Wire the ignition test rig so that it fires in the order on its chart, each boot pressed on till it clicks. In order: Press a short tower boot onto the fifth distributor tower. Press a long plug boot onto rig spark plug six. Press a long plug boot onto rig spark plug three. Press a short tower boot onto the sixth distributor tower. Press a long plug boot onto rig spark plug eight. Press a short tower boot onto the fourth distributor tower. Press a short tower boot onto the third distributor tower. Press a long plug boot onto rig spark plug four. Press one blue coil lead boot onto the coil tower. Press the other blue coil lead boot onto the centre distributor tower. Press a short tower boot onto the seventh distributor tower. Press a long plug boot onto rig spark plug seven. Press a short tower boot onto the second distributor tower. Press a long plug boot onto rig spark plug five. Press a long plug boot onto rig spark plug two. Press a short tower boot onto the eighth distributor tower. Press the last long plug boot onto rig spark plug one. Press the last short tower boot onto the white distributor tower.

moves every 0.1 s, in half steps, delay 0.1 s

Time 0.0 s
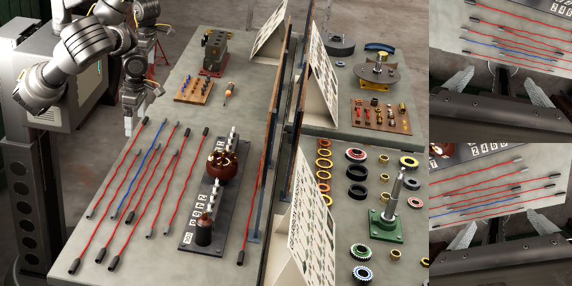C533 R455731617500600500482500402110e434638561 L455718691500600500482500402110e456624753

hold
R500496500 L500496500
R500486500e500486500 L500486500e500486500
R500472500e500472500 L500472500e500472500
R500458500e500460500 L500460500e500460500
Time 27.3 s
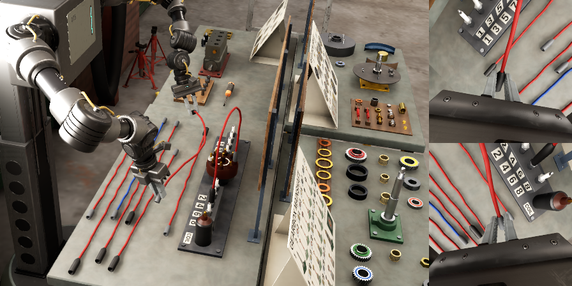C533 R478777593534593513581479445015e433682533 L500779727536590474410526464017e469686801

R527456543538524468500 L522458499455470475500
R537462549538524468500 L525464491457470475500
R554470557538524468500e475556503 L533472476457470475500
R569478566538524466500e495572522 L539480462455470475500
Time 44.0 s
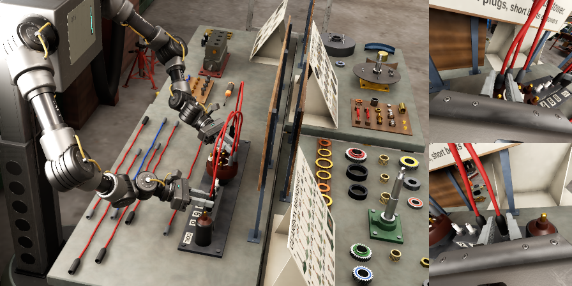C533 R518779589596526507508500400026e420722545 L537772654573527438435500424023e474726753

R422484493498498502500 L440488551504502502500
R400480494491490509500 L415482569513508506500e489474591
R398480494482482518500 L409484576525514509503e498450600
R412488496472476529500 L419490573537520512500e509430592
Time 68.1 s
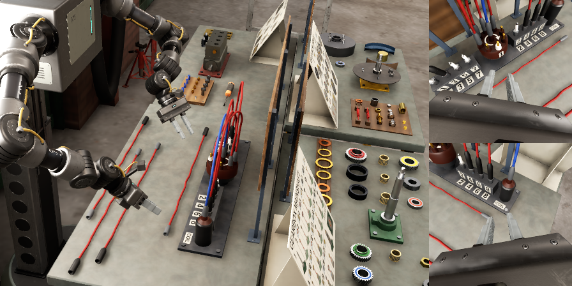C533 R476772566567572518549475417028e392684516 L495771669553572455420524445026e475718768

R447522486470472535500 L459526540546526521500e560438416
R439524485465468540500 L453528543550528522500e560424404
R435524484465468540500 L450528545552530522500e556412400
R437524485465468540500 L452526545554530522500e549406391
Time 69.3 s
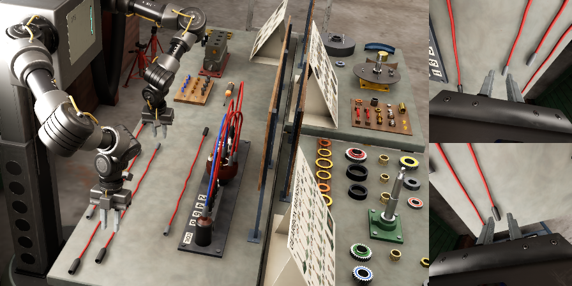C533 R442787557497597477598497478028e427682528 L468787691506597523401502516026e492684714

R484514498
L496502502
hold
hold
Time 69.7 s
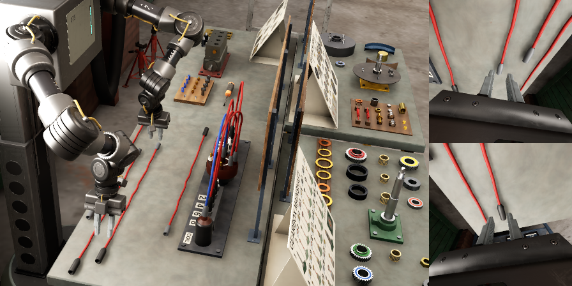C533 R438791556495596474598500480028e428685529 L464791694506596527402501519026e491687711

hold
R499520494500498500500 L501520506
R497540488 L500540514502498500500
R498550486502498500500 L500552518502496502500
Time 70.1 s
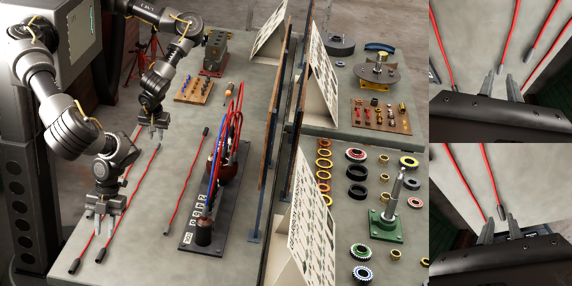C533 R438792556495596474598500480028e427686530 L464792694506596527402501519026e491688711

R500548486 L502548514
R497544488 L503544512
R497536492 L501536510
R499526494 L499528508e494530517
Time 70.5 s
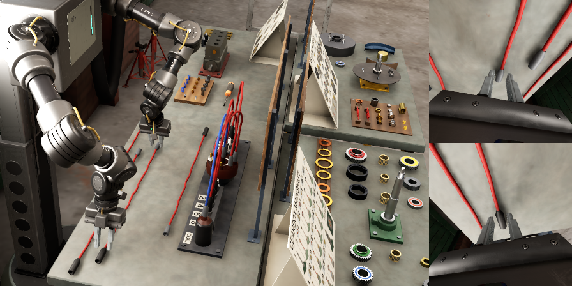C533 R438802553495597475598501481028e425691530 L465802697504596528401499517026e490695714

R498518496 L499518506e494528517
Le496518514
hold
R500500500 L502500500
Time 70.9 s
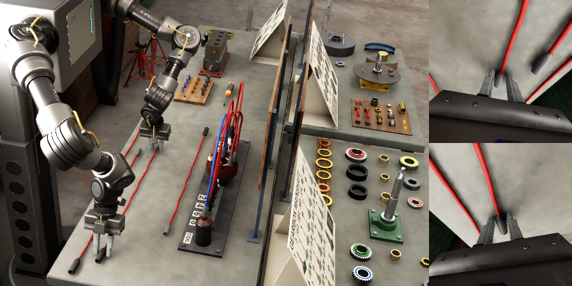C533 R437806552495597475598500481028e424694530 L465806698504596528401499517026e488700717

R500500500500500498472 L500500500500500500474
L500500500
R498502500500500500500
hold
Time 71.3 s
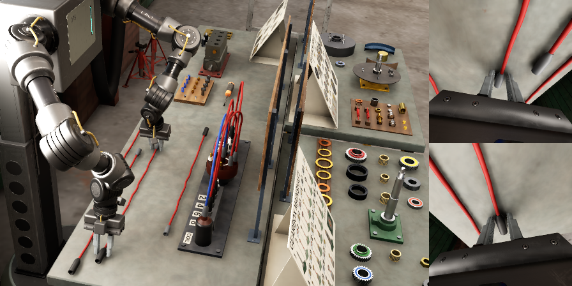C533 R438806552496597475598499481026e424694530 L465806698504596528401499517023e488701717

hold
hold
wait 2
R505462505505504495500 L504462496493496495500
R513426508513510489500 L511426493483490492500
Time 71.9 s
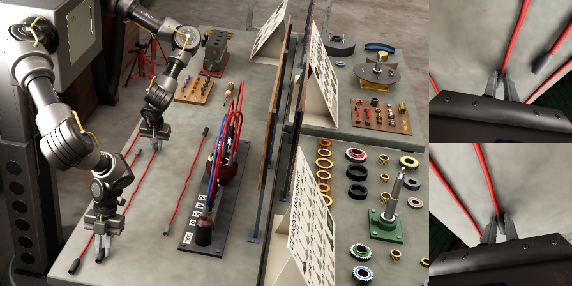C533 R438806552496597475598500481017e424694530 L465806698504596528401499517015e488701717

R527414511525518477500 L521416488469482486500
R537430514534524470500 L532430488460474481500
R549442516538526464500 L540442485452470478500e518458603
R556446517539528462500 L546446483450468478500
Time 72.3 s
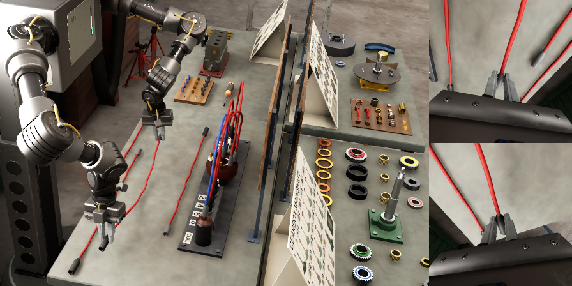C533 R442792554507599489595490470017e411684521 L469792696511599511401510505015e494690728

R556448517539528462500 L548448483450470478500
R554448516541528462500 L548448483450470478500
R554446516541528462500 L546446483450470478500
R554446516541528460500 L546446483450470476500
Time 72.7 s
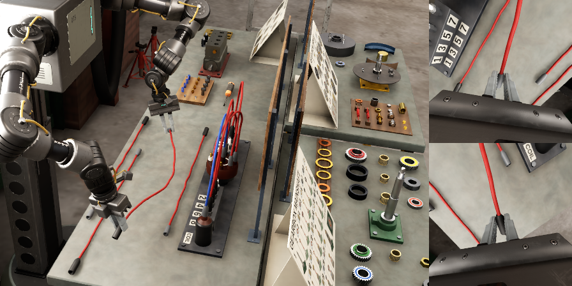C533 R453782557531594511583479448017e393679516 L479781693527595481405522477015e494686751

R554448518539530460500 L547448479450470476500
R554450522539528462500 L545450473450472476500
R550460536536526466500 L545458461454474479500e391626610
R547470550534524468500 L546466451458474479500e379656568
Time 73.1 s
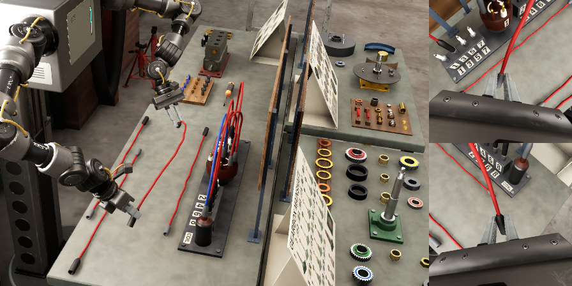C533 R464772561557578526564477427017e383678515 L487771688546579460416524451015e484695776

R543478563534524468500 L547474439458474479500e378670510
R544484576534524468500 L549480425458474477500e384672456
R544488586534524468500 L550486415456472477500e404652412
R547488598536526466500 L554490404455470475500
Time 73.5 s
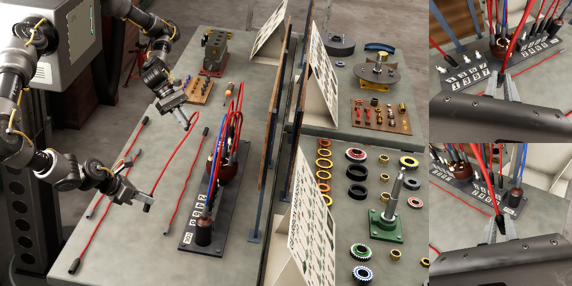C533 R473766573577556530546483413017e387686516 L496765676563559449429516431015e462725780

R550486605536528466500e570626558 L556488396457470475500
R554488609530524471500e572628573 L562488386464474480500
R557490601520516480500e568606574 L565492389475482487500
R555492579511508489500e558568559 L576502402487492492500
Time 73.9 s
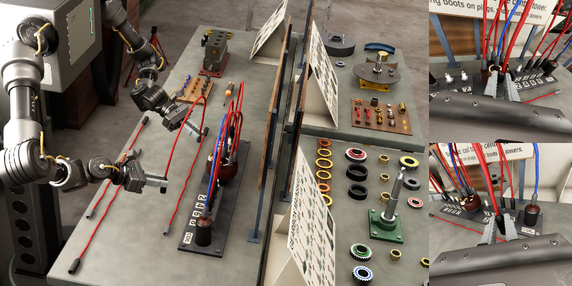C533 R483763593591531526528496404017e400708526 L508763656580534450446504416015e453745755

R552496554 L580510421
R541498531 L569512446
R528500517 L549512463
R513498508 L524506481
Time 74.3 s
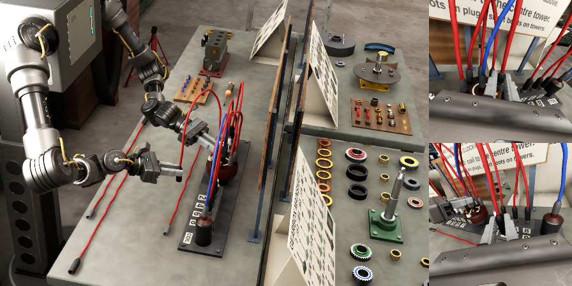C533 R493763605594526524525500403017e410718535 L523764640583528452450500413015e457743738

L505502491
hold
hold
R500500500
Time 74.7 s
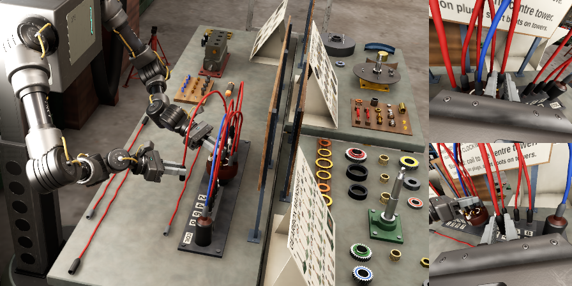C533 R495762606594526524525500403017e411718536 L526765638583528451449500414015e458743735

hold
hold
hold
L500508498
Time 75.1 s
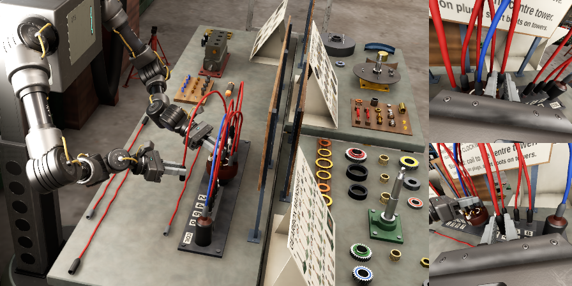C533 R495762606594526524525500403017e411718536 L526765638583528451449500414015e458743735

L500518498
L500524498
L498522500
L498524500e498502496
